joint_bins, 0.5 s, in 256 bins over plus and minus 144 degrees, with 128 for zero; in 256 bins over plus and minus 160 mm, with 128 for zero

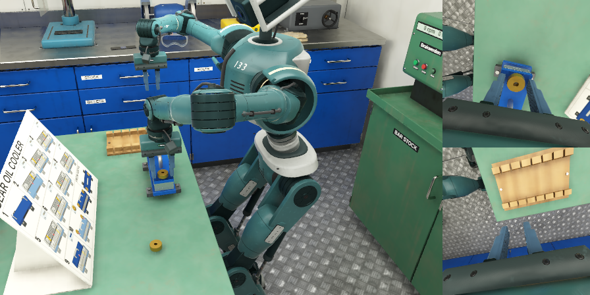R joints 102 68 -86 126 -78 99 -31, 349 -263 178, 0 0 -100, 100 1 0, 28. L joints 113 38 -121 122 -82 67 166, 371 140 78, 0 0 -100, 100 -1 0, 41. Torso joints 380. Base. Camera 457 1102 750, -22 -82 -52, -97 25 2

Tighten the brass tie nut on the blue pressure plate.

128 128 128 128 128 128 128 64 128 128 128 128 128 128 122 2 128 128 128 128
